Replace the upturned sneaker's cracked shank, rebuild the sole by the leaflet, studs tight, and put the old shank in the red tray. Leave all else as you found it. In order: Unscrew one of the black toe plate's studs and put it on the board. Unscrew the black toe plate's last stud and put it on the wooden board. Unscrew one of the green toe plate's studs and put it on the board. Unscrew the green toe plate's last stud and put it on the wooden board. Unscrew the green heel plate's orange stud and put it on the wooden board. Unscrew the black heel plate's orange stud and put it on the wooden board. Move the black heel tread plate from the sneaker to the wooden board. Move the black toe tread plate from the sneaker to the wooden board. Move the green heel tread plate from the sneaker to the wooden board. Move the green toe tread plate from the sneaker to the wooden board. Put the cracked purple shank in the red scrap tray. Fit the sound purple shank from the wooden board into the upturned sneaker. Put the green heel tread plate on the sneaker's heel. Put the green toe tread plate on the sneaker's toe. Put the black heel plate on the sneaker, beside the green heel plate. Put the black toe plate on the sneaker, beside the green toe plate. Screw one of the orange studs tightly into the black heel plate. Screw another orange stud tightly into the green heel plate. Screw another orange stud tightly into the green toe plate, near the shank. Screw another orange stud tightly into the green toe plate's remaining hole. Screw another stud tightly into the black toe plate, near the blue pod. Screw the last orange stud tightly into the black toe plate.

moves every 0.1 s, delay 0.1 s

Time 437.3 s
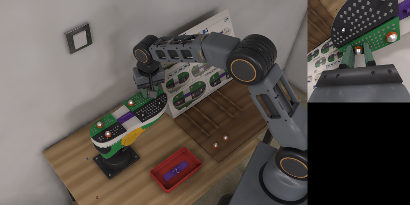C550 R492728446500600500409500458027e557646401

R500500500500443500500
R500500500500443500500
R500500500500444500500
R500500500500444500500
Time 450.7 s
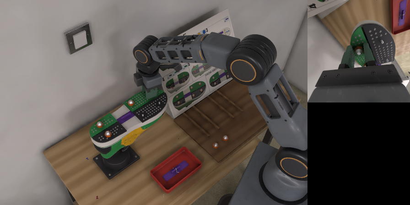C550 R492729446500600500550500413027e557646401

hold
hold
hold
R500500500500504500500
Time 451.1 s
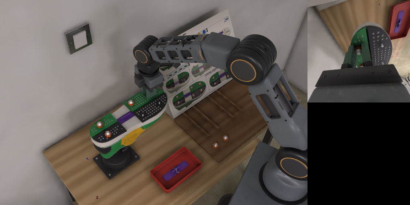C550 R492729446500600500558500418018e557646401

R500500500500524500500
R500500500500545500500
R500500500500554500500
R500500500500556500500
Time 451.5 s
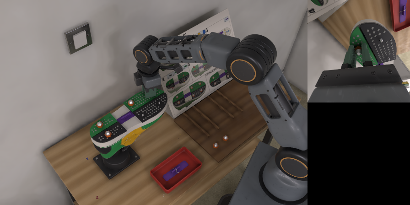C550 R492729446500600500525500403018e557646401

R500500500500556501500
R500500501500556501500
R500500500500555500500
R500500500500556500500
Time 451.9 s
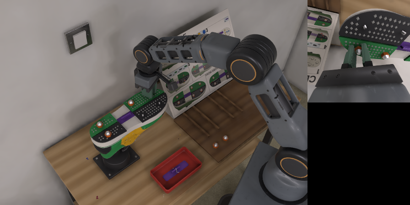C550 R492729446500600500443500418018e557646401

R500500500500556500500
R500500500500556500500
R500500500500556501500
R500500500500555501500
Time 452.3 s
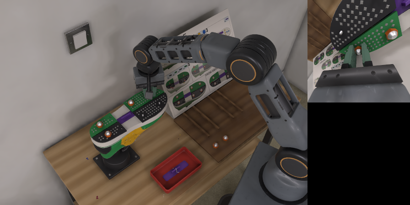C550 R492729446500600500400500490018e556646401

R500500500500556501500
R500500500500556501500
R500500500500556501500
R500500500500555501500
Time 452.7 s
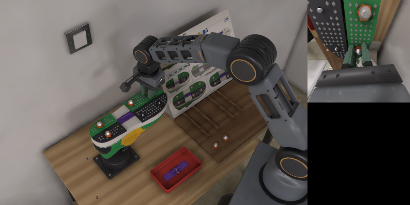C550 R492729446500600500428500569018e557646401

R500500500499556501500
R500500500500552501500
R500500500500533500500
hold
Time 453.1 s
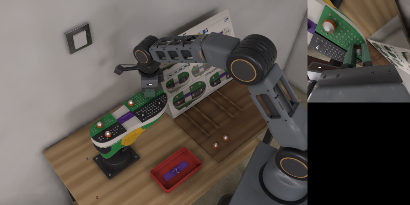C550 R492729446500600500501500600018e557646401

hold
hold
R500500500500501500512
hold
hold
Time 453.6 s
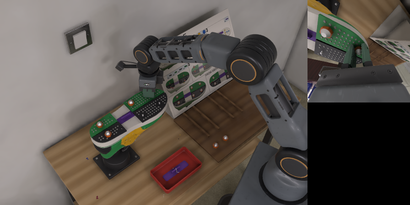C550 R492729446500600500511500599018e557646401

hold
hold
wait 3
R500488500500488500500
R503477500500474500500
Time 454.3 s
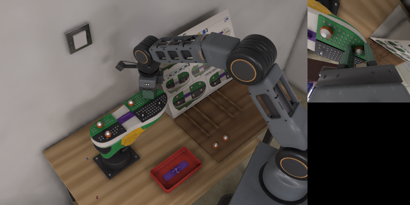C550 R492729446500600500512500599030e557646401

R516478497500462500500
R530484495500453500500
R541491493500450500500
R546498491500450500500
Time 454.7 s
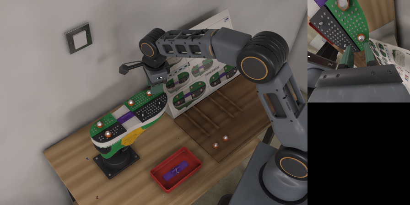C550 R499720445500600500458500591030e563640397

R546502491500450499500
R544503492500450499500
R541507493500449499500
R539512493500448499503
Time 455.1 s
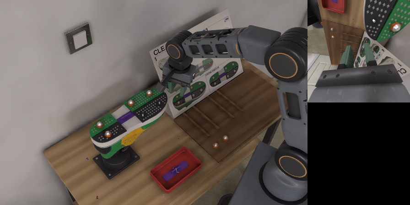C550 R519720441500600500407500536030e577632390

R537518493500449499500
R536523493500449500500
R535529494500449500500
R533533494501449499500
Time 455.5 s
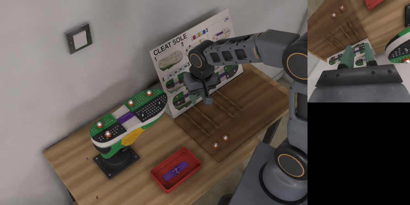C550 R536728437500600500409499459032e584630386

R531538495501449499500
R530542495500449500500
R528543495500449500500
R526543495501449499500
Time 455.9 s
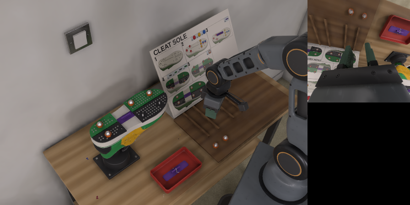C550 R550745435499600500465500406033e584631390

R524542496501449499500
R523541496500451500500
R520533496500460500500
R514523497501471500500
